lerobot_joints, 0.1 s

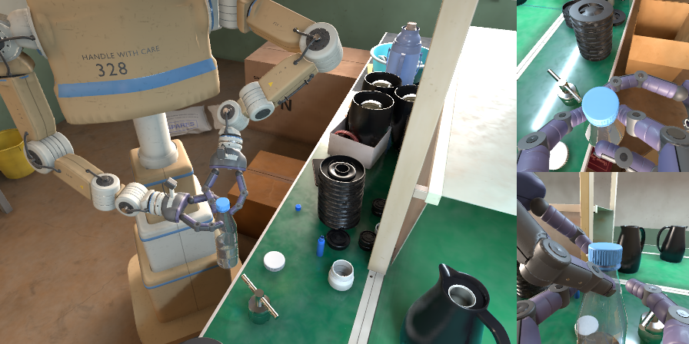R joints 7 3 -41 77 -17 8 94, 397 96 211, 55 84 -5, 84 -55 0, 48, tips 0 -32 146, 0 33 147. L joints 84 31 -130 124 0 -59 -165, 397 103 229, 64 -38 -67, -51 -86 0, 27, tips 0 21 146, 0 -22 146. Torso joints 622. Camera 1020 -46 861, -72 28 -63, 38 93 -2
{"right_j1.pos": 7.1, "right_j2.pos": 3.0, "right_j3.pos": -40.8, "right_j4.pos": 77.0, "right_j5.pos": -16.7, "right_j6.pos": 8.4, "right_j7.pos": 93.6, "right_grip.pos": 38, "right_thumb_x.pos": 0.0, "right_thumb_y.pos": -32.3, "right_thumb_z.pos": 145.8, "right_index_x.pos": 0.0, "right_index_y.pos": 32.6, "right_index_z.pos": 146.9, "left_j1.pos": 83.7, "left_j2.pos": 31.1, "left_j3.pos": -130.5, "left_j4.pos": 124.5, "left_j5.pos": 0.1, "left_j6.pos": -58.9, "left_j7.pos": -165.1, "left_grip.pos": 21, "left_thumb_x.pos": 0.0, "left_thumb_y.pos": 21.2, "left_thumb_z.pos": 145.7, "left_index_x.pos": 0.0, "left_index_y.pos": -22.0, "left_index_z.pos": 146.2, "t1.pos": 622.5}

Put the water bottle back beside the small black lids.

{"right_j1.pos": 7.1, "right_j2.pos": 3.0, "right_j3.pos": -40.8, "right_j4.pos": 76.9, "right_j5.pos": -16.7, "right_j6.pos": 8.4, "right_j7.pos": 93.6, "right_grip.pos": 44, "right_thumb_x.pos": 0.0, "right_thumb_y.pos": -36.0, "right_thumb_z.pos": 145.8, "right_index_x.pos": 0.0, "right_index_y.pos": 36.7, "right_index_z.pos": 146.9, "left_j1.pos": 85.0, "left_j2.pos": 33.1, "left_j3.pos": -130.8, "left_j4.pos": 124.8, "left_j5.pos": 0.0, "left_j6.pos": -57.1, "left_j7.pos": -165.5, "left_grip.pos": 10, "left_thumb_x.pos": 0.0, "left_thumb_y.pos": 5.4, "left_thumb_z.pos": 139.9, "left_index_x.pos": 0.0, "left_index_y.pos": 1.3, "left_index_z.pos": 137.2, "t1.pos": 622.5}
